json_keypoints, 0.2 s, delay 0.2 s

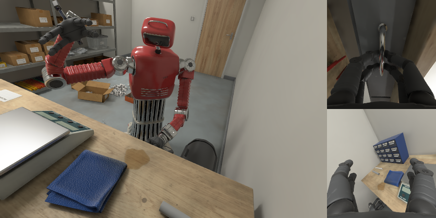R 502 -429 481, 100 4 -7, 1 -91 -42, 126, tips 18 -74 147, 18 74 147, -18 74 147, -18 -74 147. L 678 -236 51, 61 -79 -2, 1 -1 100, 0, tips 18 9 147, 18 -8 147, -18 -10 147, -18 11 148. Camera 1092 -345 578, -78 35 -52, 34 93 12
{"right": {"points": [382.7, -434.1, 489.2, 501.6, -362.6, 511.1, 502.9, -495.4, 450.2], "thumb": [18.4, -73.8, 146.7], "index": [18.4, 73.6, 146.7], "middle": [-18.4, 73.6, 146.7], "ring": [-18.4, -73.6, 146.7]}, "left": {"points": [605.1, -140.8, 52.5, 678.1, -236.3, 60.7, 677.9, -236.0, 40.5], "thumb": [18.4, 8.5, 146.9], "index": [18.4, -7.6, 146.8], "middle": [-18.4, -9.5, 147.2], "ring": [-18.4, 10.8, 147.5]}}

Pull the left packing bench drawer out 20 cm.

{"right": {"points": [382.6, -434.0, 489.2, 501.5, -362.5, 511.2, 502.9, -495.3, 450.2]}, "left": {"points": [605.0, -140.8, 52.1, 677.9, -236.2, 60.4, 677.8, -235.9, 40.1], "thumb": [18.4, -21.1, 129.8], "index": [18.4, 27.3, 122.2], "middle": [-18.4, 27.3, 122.6], "ring": [-18.4, -27.2, 121.7]}}
